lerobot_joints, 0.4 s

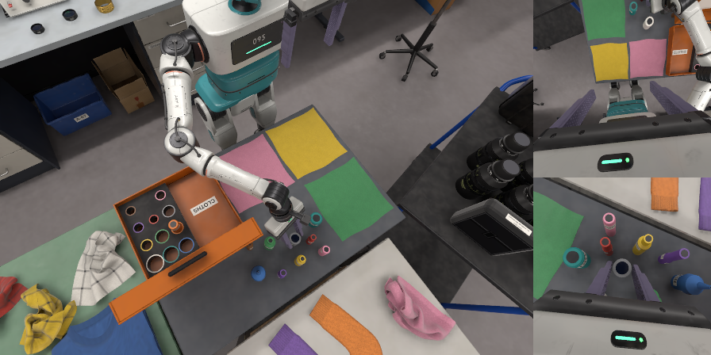R joints 82 31 -84 62 -105 64 20, 698 -227 901, 41 9 -91, 21 -98 0, 47. L joints 151 -5 -113 45 -27 115 -128, 372 -9 1339, 0 0 -100, 0 -100 0, 128. Torso joints 363. Base. Camera 758 -439 1849, -29 26 -92, 58 81 5
{"right_j1.pos": 81.7, "right_j2.pos": 31.0, "right_j3.pos": -84.2, "right_j4.pos": 61.5, "right_j5.pos": -105.4, "right_j6.pos": 64.3, "right_j7.pos": 20.3, "right_grip.pos": 37, "left_j1.pos": 151.5, "left_j2.pos": -5.3, "left_j3.pos": -113.4, "left_j4.pos": 45.4, "left_j5.pos": -26.7, "left_j6.pos": 115.1, "left_j7.pos": -127.7, "left_grip.pos": 100, "t1.pos": 362.7, "forward.pos": 0.0, "left.pos": 0.0, "turn_left.pos": 0.0}

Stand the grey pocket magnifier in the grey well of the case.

{"right_j1.pos": 81.7, "right_j2.pos": 31.0, "right_j3.pos": -84.2, "right_j4.pos": 61.5, "right_j5.pos": -105.4, "right_j6.pos": 64.3, "right_j7.pos": 20.3, "right_grip.pos": 32, "left_j1.pos": 151.5, "left_j2.pos": -5.3, "left_j3.pos": -113.4, "left_j4.pos": 45.4, "left_j5.pos": -26.7, "left_j6.pos": 115.1, "left_j7.pos": -127.7, "left_grip.pos": 100, "t1.pos": 362.7, "forward.pos": 0.0, "left.pos": 0.0, "turn_left.pos": 0.0}
